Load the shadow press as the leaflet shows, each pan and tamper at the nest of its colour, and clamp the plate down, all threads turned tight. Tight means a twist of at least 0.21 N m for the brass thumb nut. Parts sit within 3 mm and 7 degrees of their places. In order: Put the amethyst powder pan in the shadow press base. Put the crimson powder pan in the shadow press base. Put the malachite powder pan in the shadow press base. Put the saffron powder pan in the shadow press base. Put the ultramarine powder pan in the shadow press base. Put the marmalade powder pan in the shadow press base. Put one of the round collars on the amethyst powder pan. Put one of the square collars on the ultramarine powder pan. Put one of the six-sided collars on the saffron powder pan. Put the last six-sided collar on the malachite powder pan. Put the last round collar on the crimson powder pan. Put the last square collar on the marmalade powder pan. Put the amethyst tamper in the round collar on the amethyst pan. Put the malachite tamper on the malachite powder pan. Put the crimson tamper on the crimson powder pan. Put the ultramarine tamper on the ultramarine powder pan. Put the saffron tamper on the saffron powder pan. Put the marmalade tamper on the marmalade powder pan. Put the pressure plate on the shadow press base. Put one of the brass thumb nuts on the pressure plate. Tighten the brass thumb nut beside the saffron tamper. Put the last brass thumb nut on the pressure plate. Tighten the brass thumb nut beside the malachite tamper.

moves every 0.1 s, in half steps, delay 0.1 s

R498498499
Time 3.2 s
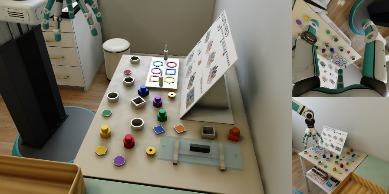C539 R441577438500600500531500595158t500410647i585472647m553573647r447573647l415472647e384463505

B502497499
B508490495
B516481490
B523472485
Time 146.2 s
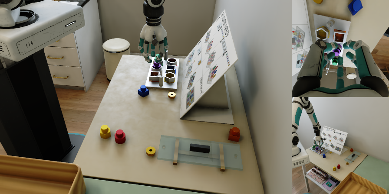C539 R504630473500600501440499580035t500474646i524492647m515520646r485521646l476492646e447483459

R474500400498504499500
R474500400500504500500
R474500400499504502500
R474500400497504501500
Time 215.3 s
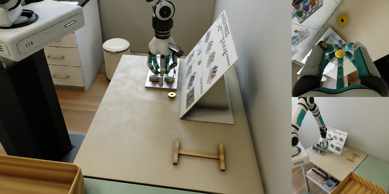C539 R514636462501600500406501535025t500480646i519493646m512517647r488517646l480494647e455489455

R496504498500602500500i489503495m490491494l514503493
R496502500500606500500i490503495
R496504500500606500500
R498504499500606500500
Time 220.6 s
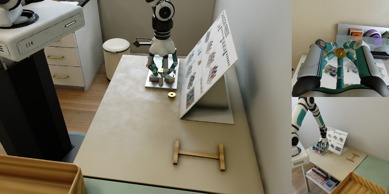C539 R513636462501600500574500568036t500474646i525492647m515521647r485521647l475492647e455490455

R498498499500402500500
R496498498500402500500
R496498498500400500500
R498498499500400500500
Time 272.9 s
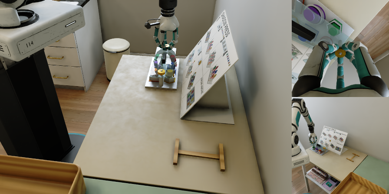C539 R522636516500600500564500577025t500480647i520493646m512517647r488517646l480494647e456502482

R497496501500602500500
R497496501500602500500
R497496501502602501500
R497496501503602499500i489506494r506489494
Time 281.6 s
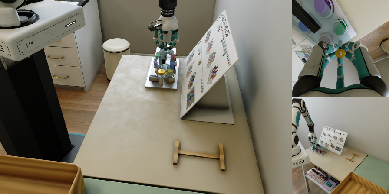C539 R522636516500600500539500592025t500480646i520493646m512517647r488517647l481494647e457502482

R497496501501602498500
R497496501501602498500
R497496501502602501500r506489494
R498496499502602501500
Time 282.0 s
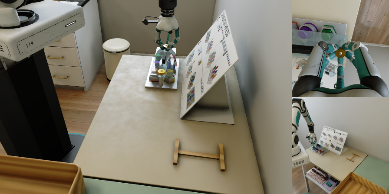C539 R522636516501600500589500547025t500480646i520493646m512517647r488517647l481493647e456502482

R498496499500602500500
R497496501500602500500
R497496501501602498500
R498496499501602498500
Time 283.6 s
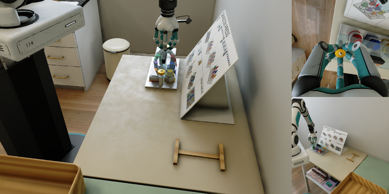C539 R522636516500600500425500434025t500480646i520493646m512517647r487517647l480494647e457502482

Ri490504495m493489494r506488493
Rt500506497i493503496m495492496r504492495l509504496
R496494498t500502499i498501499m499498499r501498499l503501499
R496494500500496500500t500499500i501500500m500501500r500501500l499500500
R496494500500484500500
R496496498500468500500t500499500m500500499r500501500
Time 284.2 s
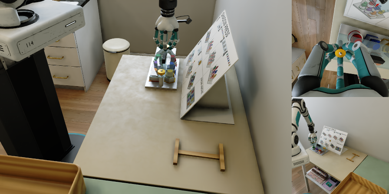C539 R522636516500600500427500432028t500478647i522493647m513518647r487518647l479493647e457502482

R496498498500438500500i500499500m501500500r499501500l499500500
R496498498500412500500t500497500i503499500m502502500r498503500l497499500
R496498500500402500500t500496500m503503500l496499500
R497498501500400500500l497499500
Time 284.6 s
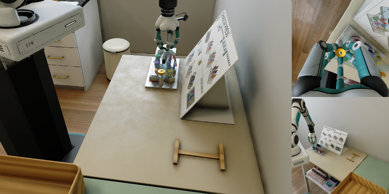C539 R522636516500600500463500407030t500477647i522493647m514519647r486519647l478493647e457502482

R498498499501400498500t500499500
R496498498501400498500
R496498498500400500500
R498498499498400499500
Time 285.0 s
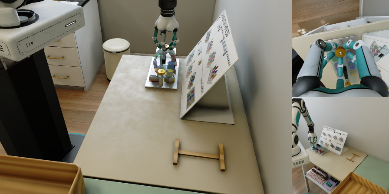C539 R522636516500600500547500412036t500474647i525492647m516522647r485521647l475492647e456502482

R498498499500400500500m499500500
R497496501500400500500
R498496499500400500500
R498498499500400500500
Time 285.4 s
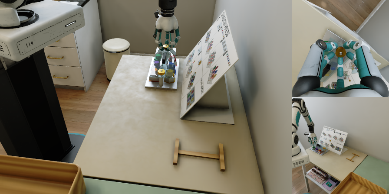C539 R522636516500600500595500469036t500474647i525492647m515522647r485521647l475492647e456502482

R498498499500402500500
R498498499498400499500
R498498499498400499500
R496498500500400500500
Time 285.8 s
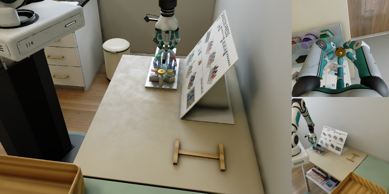C539 R522636516500600500593500536036t500474647i525492647m515522647r485521647l475492647e456502482

R496498500500400500500
R498496499500400500500
R498496499500400500500
R498498499500400500500
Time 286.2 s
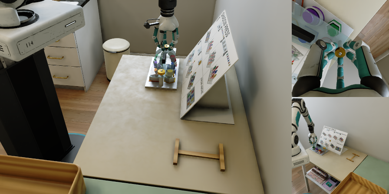C539 R522636516500600500533500594036t500474647i525492647m515522647r485521647l475492647e456502482

R498498499500400500500
R498498499500402500500
R496498498498402499500
R496498498498400499500
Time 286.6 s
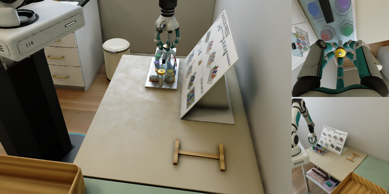C539 R522636516500600500467500594036t500474647i525492647m515522647r485521647l475492647e457502482

R497498501500400500500
R497498501500400500500
R496498498500400500500
R496496498500400500500
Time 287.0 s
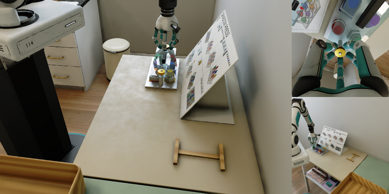C539 R522636516500600500407500536036t500474647i525492647m515522647r485521647l475492647e456502482

R498496499500402500500
R498498499500430500500
R498498499501472498500
hold
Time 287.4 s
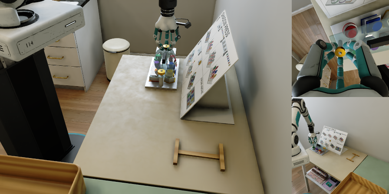C539 R522636516500600500403500477036t500474647i525492647m515522647r485521647l475492647e456502482

R497496501500500500500
hold
R498498499t500501500i499500500m500498500r501499500l502501500
R496500498t500505500i495501500m497496500r503496500l506502500
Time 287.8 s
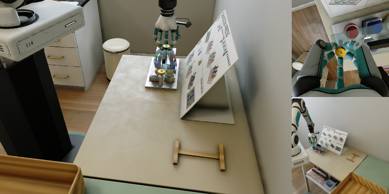C539 R522636516500600500403500476036t500474647i525492647m515522647r485521647l475492647e456502482

R496502498502502501500t500508500i492502500m495493500r505493500
R498502499502532501500t500506500i495502500m496495500r503495500l507502500
R498500499500574500500t500500499i499501499m496495499r504495499l502501499
R496500500500596500500t500504498i495502497m497496497r503495497l506502497
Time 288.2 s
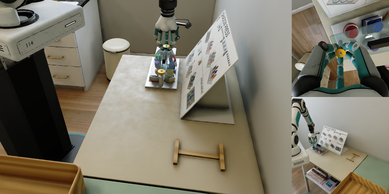C539 R522636516500600501400500494027t500479648i521493648m512518648r488518648l479493648e457502482

R496500500500602500500t500508496i490503495m494492495r505491495l510503494
R498498499499602502500t500512495i486505493m492490493r507489493l514505492
R496498498499602502500i486505493m492490493r507489493l514505493
R496498498500602500500
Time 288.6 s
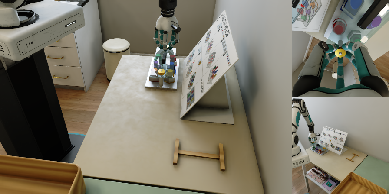C539 R522636516499600500425499566025t500479647i521493647m512516647r489517647l480494647e457502482

R496498498500602500500r507488493l514504493
R496498498500602500500i487503494
R496498500500602500500
R496498500500602500500
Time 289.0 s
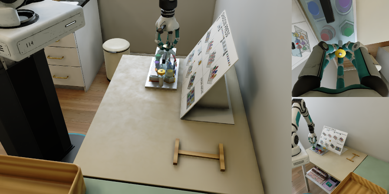C539 R522636516500600500494500600025t500479647i520494647m512517647r489517647l480494647e457502482

R496498500500602500500
R496498500499602502500
R496496500499604502500
R496496500500604500500
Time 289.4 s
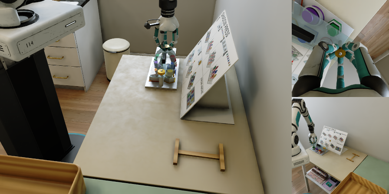C539 R522636516500600500567500575025t500479647i520494647m512517647r488517647l480494647e457502482

R496498500500602500500
R496498500500602500500
R496496500500602500500
R496496500500602500500
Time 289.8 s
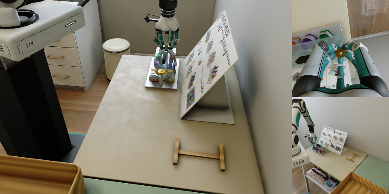C539 R522637516500600500599500515025t500479647i520494647m512517647r488517647l480494647e457502482

R496496500500602500500
R496496500500602500500
R496496500501602498500m492489493r506487492
R496496500501602498500
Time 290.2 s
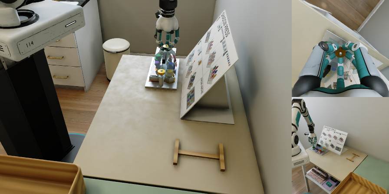C539 R522637516500600500574500433025t500480647i520494647m512517647r489517647l481494647e457502482

R497496501500602500500
R497496501500602500500
R497496501500602500500
R497496501500602500500
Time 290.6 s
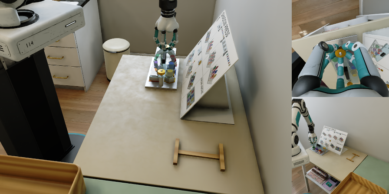C539 R522637516500600500505500400025t500480647i521494647m512517647r489517646l481494647e457502482

R497496501500602500500
R496496500500602500500
R496496498500586500500
R498496499500546500500
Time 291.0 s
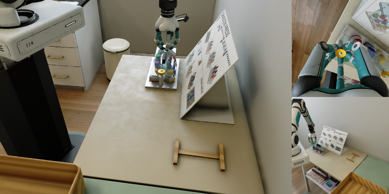C539 R522637516500600500434500425025t500479647i520494647m512517647r489517646l481494647e457502482

Ri486503493r505487493l513504493
hold
hold
Rt500506497i492502496m495494496r503492496l508502496
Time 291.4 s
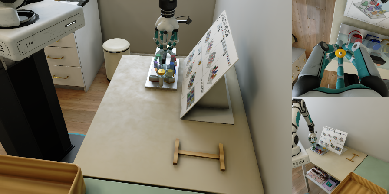C539 R522637516500600500425500434025t500479647i520493647m512517647r489517646l481494647e457502482

R496496500498498499500t500501499i499500499m499499499r501499499l501500499
R496496500498488499500t500499500i501500500m500501500r500501500l499500500
R498496499500470500500m500501500
R498496499499440502500t500499500m501500500r499501500l499500500
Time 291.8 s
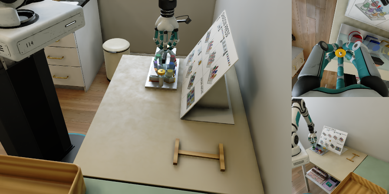C539 R522636516500600500433500425028t500478647i522493647m513518647r488518647l479493647e457502482

R496496498500414500500i501499500m501500500l499500500
R496498498500402500500t500496500i503498500m503503500r497503500l496499500
R498498499500400500500t500496499i504498499m503503499
R497498501500400500500t500497499m502502499l497499499
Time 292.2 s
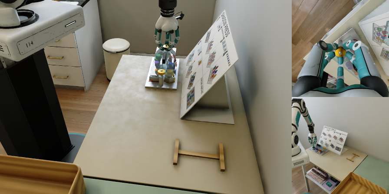C539 R522636516500600500499500400034t500474647i524492647m515520647r486520647l476493647e457502482

R497498501500400500500i501500500
R498498499500400500500
R498498499500400500500t500501500
R496498498499400502500
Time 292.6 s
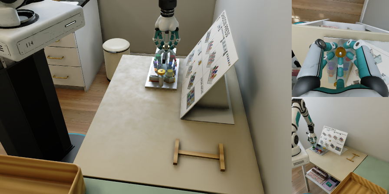C539 R522636516500600500569499427036t500473646i525492647m516521646r485521647l475492646e457502482

R496496498499400502500
R498496499502400501500
R498498499502400501500
R498498499500400500500
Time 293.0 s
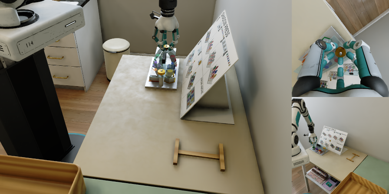C539 R522636516500600500600500496036t500474646i525492647m516521646r485521647l475492646e457502482

R497498501500402500500
R497498501500418500500
R496498498500456500500
R496498498500486500500
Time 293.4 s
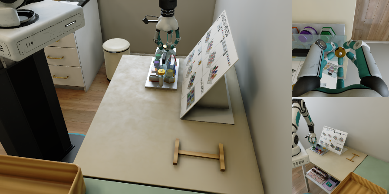C539 R522636516500600500587500550036t500474646i525492647m516521646r485521647l475492646e457502482

hold
hold
Rt500502500i496501499m498499500r502497499l502501500
R500498500501508498500t500506500i493502499m496496500r504494499l506502500
R500498500501544498500t500509500i490503500m495493501r506492500l509503500
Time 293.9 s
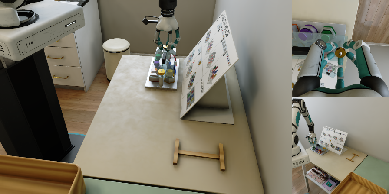C539 R522636516500600500586500551034t500475646i524492647m515520646r486520647l476492646e457502482

R498498499500582500500t500505500i496502500m494492500r502496500l507502500
R498498499500598500500t500501500i499501500m500499500r500499500l501500500
R497500501500600500500t500507496i491504495m495494495r505492495l509502495
R496500500500600500500t500513493i483506490m490487490r510485490l517504490
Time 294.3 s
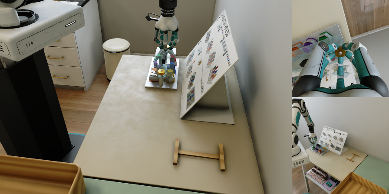C539 R522636516500600500600500493027t500478648i521493648m513517648r488518647l479494648e457502482

R496498498500600500500t500517490i477508485m486481485r514480485l524506485
R498498499501600498500i478508486m487482486r513481486l523505486
R498496499501600498500i479509486m487483487l522504487
R497496501500588500500m486484488r510480488l522502488
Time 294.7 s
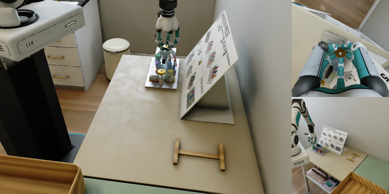C539 R522637516500600500567500425024t500480646i518491646m513516646r491518646l480496646e457502482

R498496499500570500500i480512487m484485488r508479488l522501488
R498496499500560500500
R498496499500556500500i481514487m483486487r506478487l523500487
R498496499501556498500
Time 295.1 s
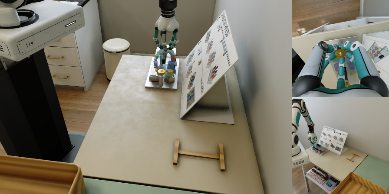C539 R522637516500600500520500402024t500480646i518490646m514515646r492519646l480497646e457503482

R498496499501556498500t500515492i482515487r506477487l523499488
R498496499500556500500
R498496499500556500500i482517487m482487488r504476487
R496496498500542500500
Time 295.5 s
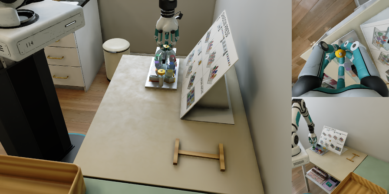C539 R522637516500600500483500401024t500480646i518490646m514515646r492519646l481494646e457502482

R496496498500520500500i483518487m480487488r503475487
hold
Rm480488487r501474486
Ri481510488m480489488r501474487l523501487
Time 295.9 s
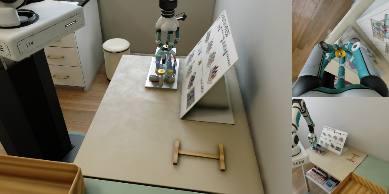C539 R522637516500600501466500406024t500480646i519497646m514514646r492519646l480494646e457502482

R496496500498512499500
R493496501498528499500
R493496501498538499500t501516491i482509488m481490488r501473486
R493496501500542500500
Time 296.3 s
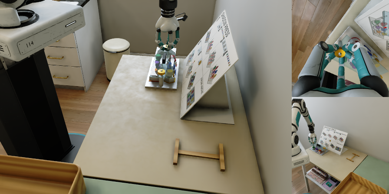C539 R522637516500600500454500411024t500480646i519495646m513514646r492519646l479495647e457502482

R493496501500532500500t501516491m481491489r500473486l525499486
R493496501500516500500
R495496502t501516491i482513487m478492488r507478487l525497486
hold
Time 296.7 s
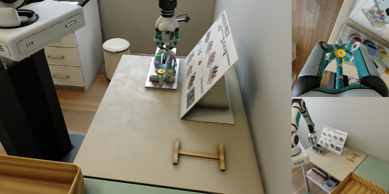C539 R522637516500600500440500420024t500480646i519493646m514513646r485514646l480496646e457502482

R498498499500500500500t501516491m477493488r509479487l525495486
hold
hold
Rt501516491i482512488m477493488r510480487l525494486
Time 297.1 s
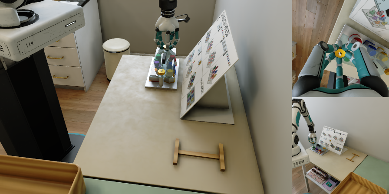C539 R522637516500600500441500419024t500480646i519494646m514514646r485515646l479495646e457502482

hold
Rt500509495i489507494m487495494r506488493l515498493
Rt500501500i499501500m499499500r501499500l502500500
Rt500499500i501500500m500501500r499500500l500501500
Rm500501500r499500500l499500500
Rt500499499i501500499r499500499l500499499
Rm499501499l499498499
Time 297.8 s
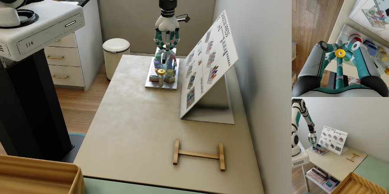C539 R522636516500600500441500420028t500478647i520492647m516515646r485516647l478496647e457502482

Rt500497499i503500499m501503499r498502499l497498499
Rt500496500i503500500m501504500l497498500
Rt500498500m501504500r498502500
Rr500502501l500499501
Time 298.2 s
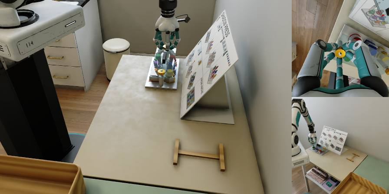C539 R522637516500600500440500420034t500474646i523492646m516518646r483518646l475494646e457502482

Ri501500501m499502501r501502501
Rt500499500l501499500
Rm499501501r501501500
Ri501500500r501501500l500499500
Rm500501500
R496494500t500497500i504499500m502503500r499503500l496498500
R495490502500502500500t500493501i507498500m504506500r496506500l493497500
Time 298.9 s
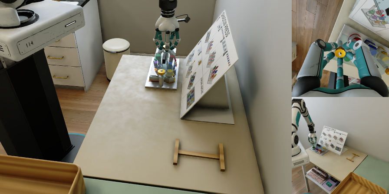C539 R522637516500600500440500420036t500474646i525492647m516521647r484521647l475493647e457502482

R495484502
R496474500500502500500t500496500
R498460499i502499500
R498444499
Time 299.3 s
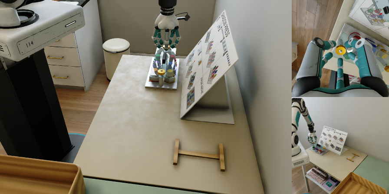C539 R522632516500600500439500421049t500467647i531490647m519526647r481526647l469490647e455499481

R498430499
R496424500
R496430500
R498444499
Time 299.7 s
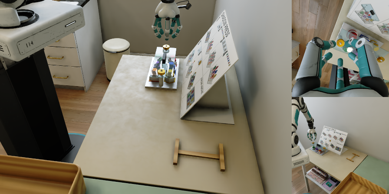C539 R521617516500600500439500421050t500467646i531490647m520526647r480527647l469490647e449491478

R498462499
R498478499
hold
R498496499
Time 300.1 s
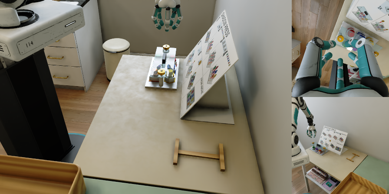C539 R521610516500600500439500421050t500467646i531490647m520526647r480527647l469490647e447489477

hold
hold
hold
hold
